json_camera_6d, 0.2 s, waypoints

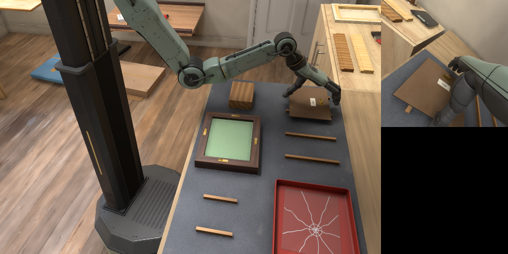R 462 -111 1273, 5 77 64, 98 9 -18, 115, tips 19 -35 135, 28 146 135, 5 146 136, -16 147 131. Base. Camera 831, -4 -74 -67
{"arm": {"position": [0.462, -0.111, 1.273], "rotation": [0.195, -0.634, 0.749, 0.980, 0.086, -0.181], "gripper": 0.115, "thumb": [0.019, -0.035, 0.135], "index": [0.028, 0.146, 0.135], "middle": [0.005, 0.146, 0.136], "ring": [-0.016, 0.147, 0.131]}, "base": [0.000, 0.000, 0.000]}

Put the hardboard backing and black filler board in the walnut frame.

{"arm": {"position": [0.463, -0.093, 1.288], "rotation": [0.197, -0.634, 0.748, 0.979, 0.089, -0.182], "gripper": 0.115, "thumb": [0.019, -0.034, 0.136], "index": [0.028, 0.146, 0.135], "middle": [0.005, 0.146, 0.137], "ring": [-0.016, 0.146, 0.132]}, "base": [0.001, 0.000, -0.001]}
